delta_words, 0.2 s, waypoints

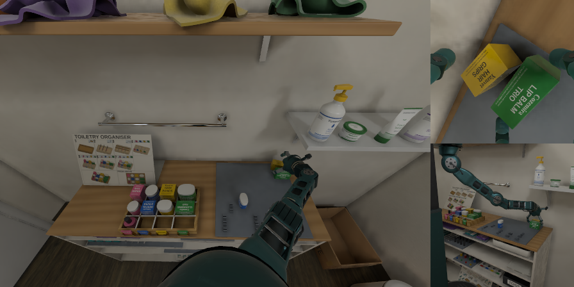R 395 687 520, 2 85 53, -4 53 -85, 114, tips 0 -66 153, 57 33 153, -56 33 153. Base. Head 8 44. Camera 765, 0 69 72, 100 0 0

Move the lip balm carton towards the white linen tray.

R right 0 open 1t500500500i500500500m500500500
